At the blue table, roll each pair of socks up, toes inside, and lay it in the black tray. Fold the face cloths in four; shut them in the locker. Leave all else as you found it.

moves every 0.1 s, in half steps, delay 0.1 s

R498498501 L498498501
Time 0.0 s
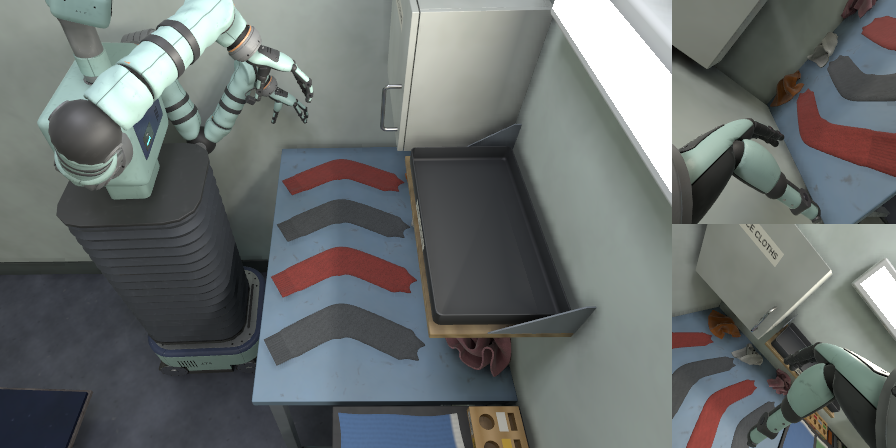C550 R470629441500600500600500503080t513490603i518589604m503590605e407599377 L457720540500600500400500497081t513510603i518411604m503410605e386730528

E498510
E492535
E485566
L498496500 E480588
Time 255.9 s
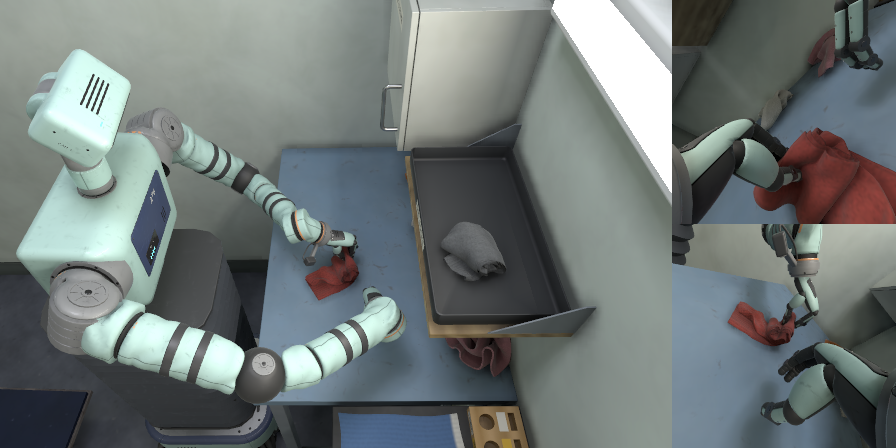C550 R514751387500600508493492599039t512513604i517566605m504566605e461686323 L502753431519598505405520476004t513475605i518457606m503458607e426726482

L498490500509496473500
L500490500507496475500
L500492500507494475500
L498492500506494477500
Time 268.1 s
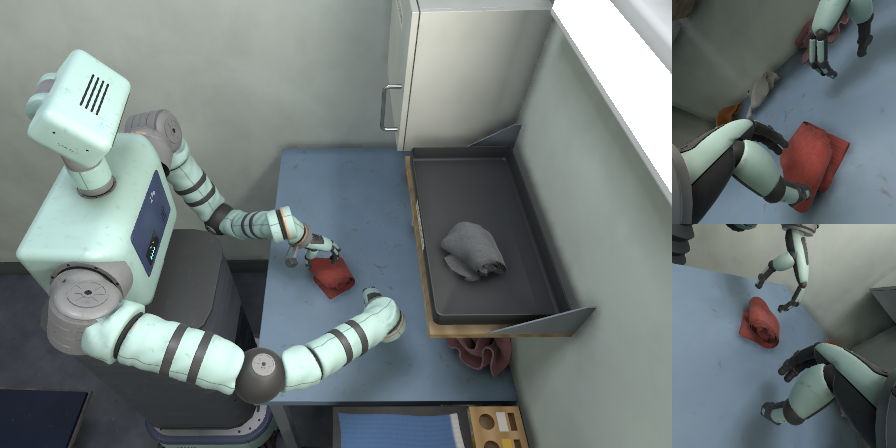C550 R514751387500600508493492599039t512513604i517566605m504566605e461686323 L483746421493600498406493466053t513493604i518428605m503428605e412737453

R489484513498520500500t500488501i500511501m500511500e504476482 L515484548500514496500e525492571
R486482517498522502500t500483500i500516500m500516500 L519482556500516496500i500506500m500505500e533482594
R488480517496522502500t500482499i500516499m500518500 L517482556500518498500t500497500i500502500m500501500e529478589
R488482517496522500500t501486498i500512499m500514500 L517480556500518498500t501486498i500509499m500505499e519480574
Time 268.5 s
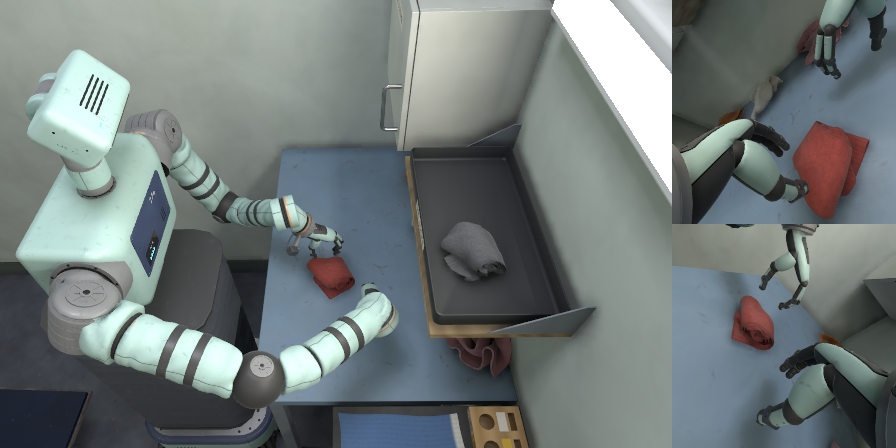C550 R512749389500600507505493600059t512503605i517576606m504576606e461682319 L486744429495600499403495474043t513488604i518433605m503432605e416735466

R486482515496522500500i500508499 L517482554500518496500t500498500i500502500m500501500e510482563
R486480515498522502500 L517480552500516496500t500488498i500508499m500505499e506480561
R489480513498522502500 L517482552500516498500t499506501i500496501m500500501
R488482515496522500500 L517482554500518498500
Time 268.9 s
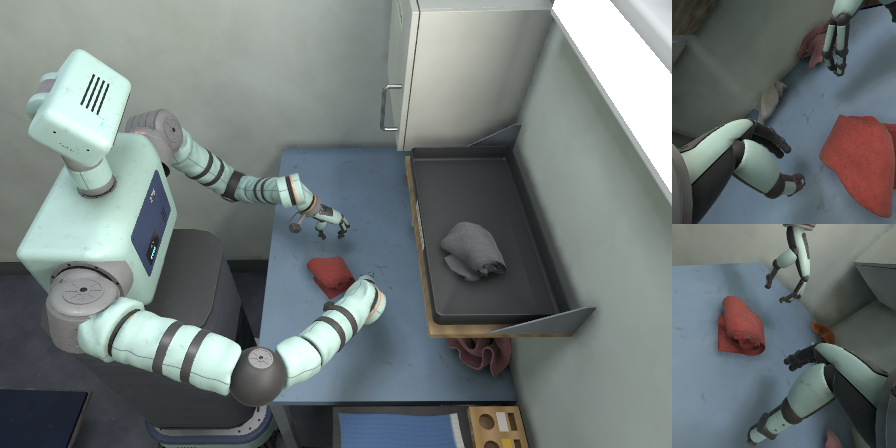C550 R510745393500600504522496597080t513490603i518589604m503589606e463674318 L491740441497600500401497488032t513481604i518438605m503435605e418731481

R486482517496522500500 L517482554500518496500
R486482517496522502500 L517482554500516496500m500499500
R486482517496524502500 L517482552500516498500
R484490525498524500500 L518486546500514498500
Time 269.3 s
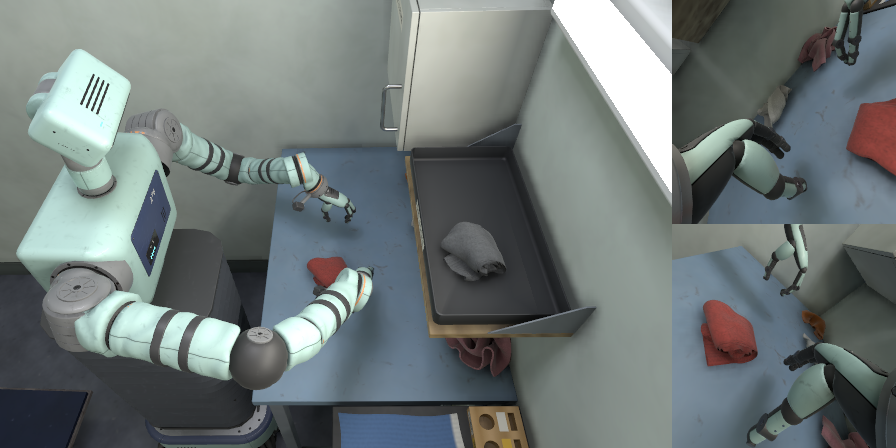C550 R508742396500600501539499592080t513489603i517588605m504589606e465662321 L495737453499600500400499501039t512486605i518435606m503435606e418726493

R479498530498526500500e505434575 L516490540500510498500
R475502532498526502500e502464559 L514494538500506500500
R473504533500526502500e503512514 L514494538500506500500
R475504534502528500500e505542494 L515492536500508500500
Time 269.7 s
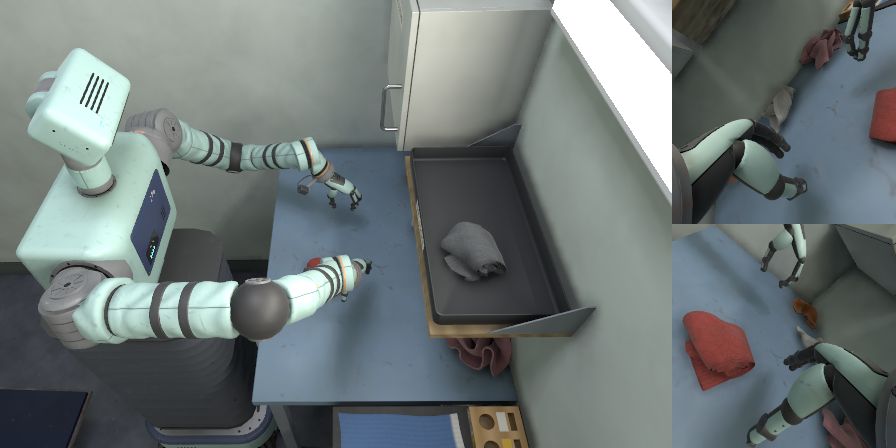C550 R504742402500600499555501583080t513489603i517588605m504589606e466649334 L499735463500600500400500509040t512487605i518435606m503435605e418721500

R479502532502528498500 L517490534500508498500
R477502532500526498500 L517492534500506498500
R475502532500526498500 L514494538500506500500
R475502534502526500500 L514494538500508500500
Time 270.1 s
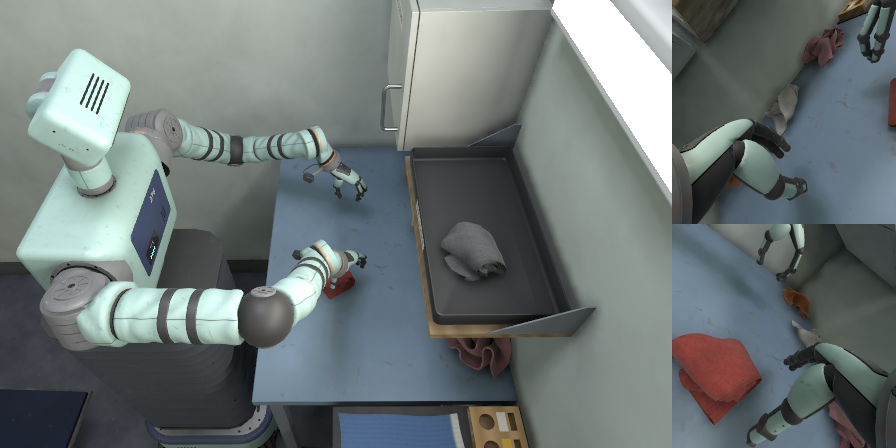C550 R500743410500600499571500570080t513489603i517588605m504589606e467657335 L503734471500600500401500515040t512487605i518435606m503435605e418718504

R477502534502526500500 L514492538500508500500
R477504534500526500500 L515492536502506500500
R479502530500524500500 L515494534502506498500
R486500517500516498500 L508494519
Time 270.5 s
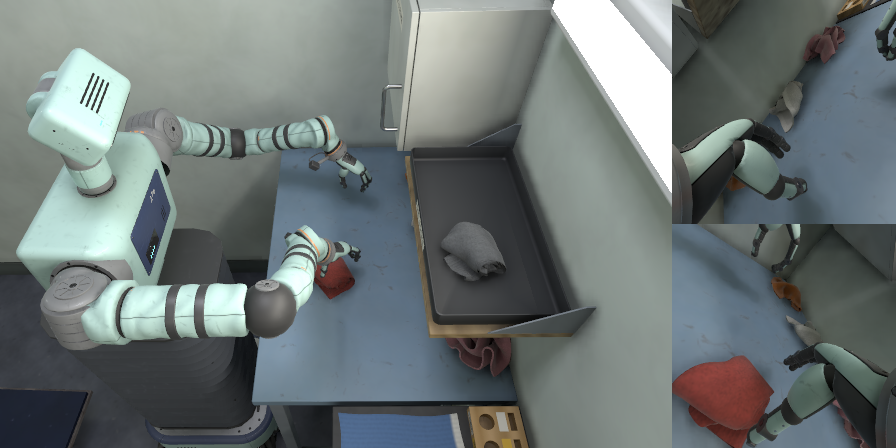C550 R495744418500600500584500554080t513489603i517588605m504589606e467662341 L507734480500600500402500521040t512487605i518435606m503435605e419715507

hold
L498496496500500500500
L498496496
hold
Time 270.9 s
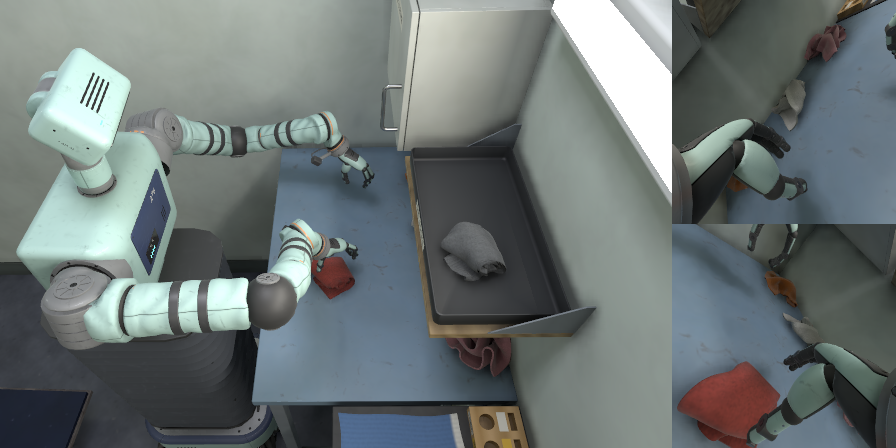C550 R493745421501600500588500548080t513489603i517588605m504589606e467663344 L508734483500600500403500522040t512487605i518435606m503435605e419714507

hold
hold
R498508500498500504500
R500518502497500508500
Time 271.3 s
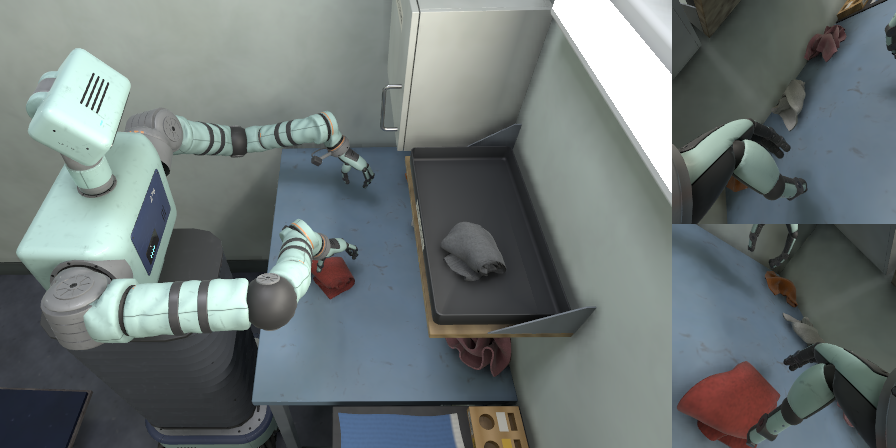C550 R493745421500600500588500548080t513489603i517588605m504589606e467663344 L508733483500600500403500522040t512487605i518435606m503435605e419714508

R502520502495500508500
R502520500495500508500
R500522500495500508500e498510520
R502522500495500508500e498512522
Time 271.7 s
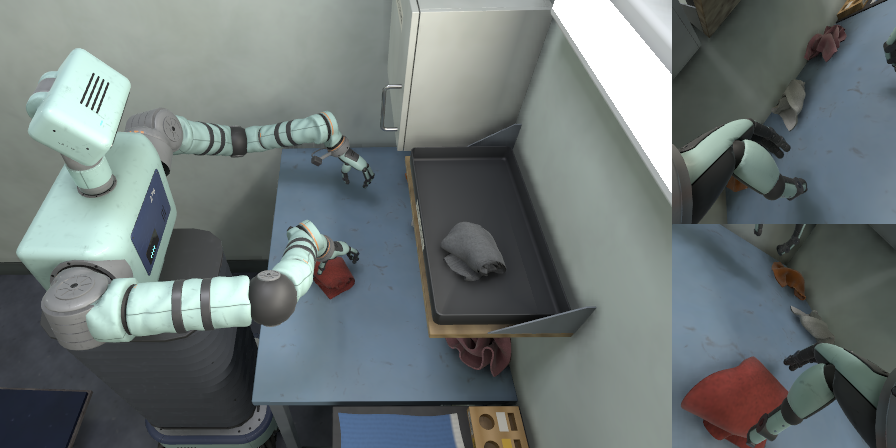C550 R494750421493600496587508548080t513489603i517588605m504589606e466666348 L508734483500600500403500522040t512487605i518435606m503435605e419714508

R502520502497500508500e496514518
R500520500497500506500
R496520498
R494520497500500498500
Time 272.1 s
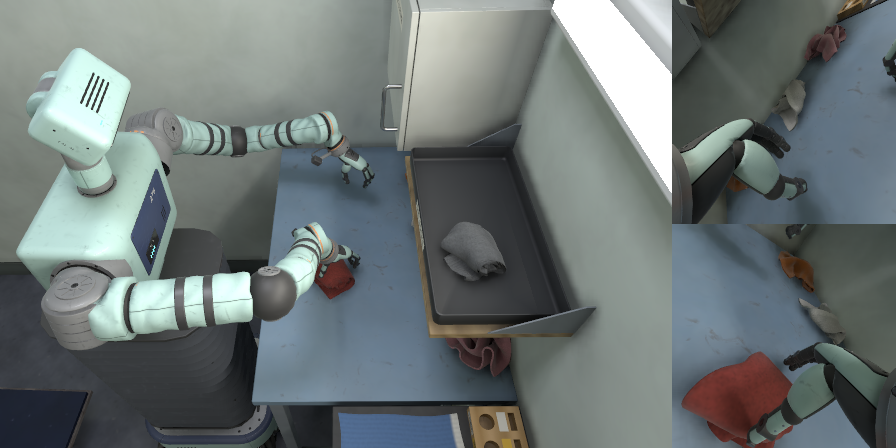C550 R494756422488599493587514548080t513489603i517588605m504589606e466668351 L508733483500600500403500522040t512487605i518435606m503435605e419714508

R494518495502500496500
R492518495505500494500
R492512495505500494500
R494506495503500494500
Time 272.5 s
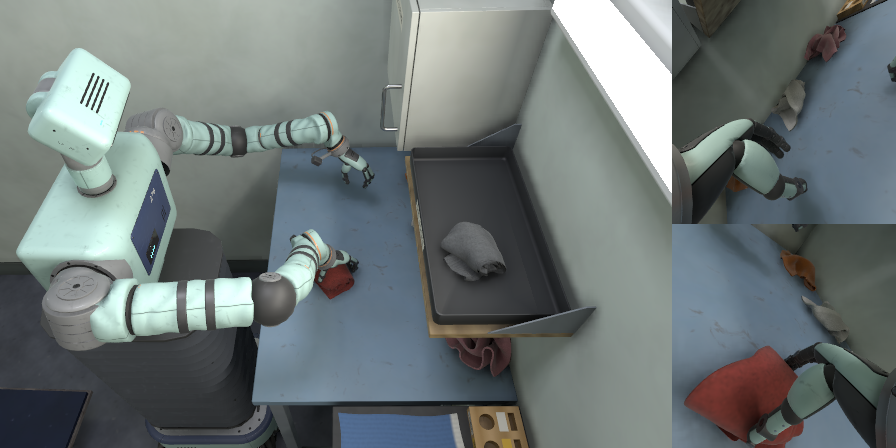C550 R493760421491599495587510548080t513489603i517588605m504589606e465672351 L508734483500600500403500522040t512487605i518435606m503435605e419714507

R494504495503500492500
R494504497505500492500
R494504497505500492500
R494504495503500494500
